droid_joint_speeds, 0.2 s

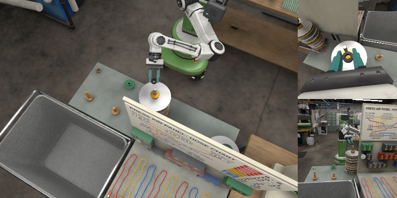R joints -51 83 70 121 -40 -103 106, 868 29 417, 73 30 -62, 38 -93 0, 32. Torso joints 439. Base. Camera 1382 264 1548, -33 -17 -93, -44 90 -1

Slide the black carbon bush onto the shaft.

[-0.05, 0.01, 0.01, -0.03, 0.03, -0.02, 0.00, 1.00, 0.001, 0.000, 0.000, 0.00]
